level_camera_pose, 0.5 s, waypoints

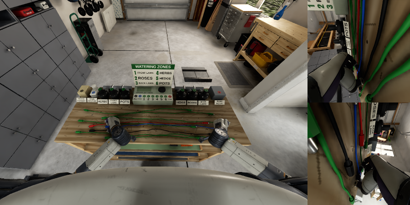R 461 638 267, 79 62 -1, 1 -1 100, 2, tips 18 35 107, 18 59 109, 7 45 62, -10 43 56, -22 42 50. L -300 637 281, -79 61 2, -2 1 -100, 3, tips 19 -33 107, 18 -57 110, 7 -45 62, -11 -43 55, -22 -42 50. Base. Head 0 53. Camera 1522, 0 80 60, 100 0 0
R615660317579562499501499600002t500500500i500500500m500500500r500500500l500500500 L425659320421561502498501400003t500500500i500500500m500500500r500500500l500500500 B500500500 E500500

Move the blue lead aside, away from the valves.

R615660317579562499501500600011t500493501i499507499m500499505r500499502l500500503 L425660320421561502498500400011t499505500i499490497m500502509r500502510l501503506
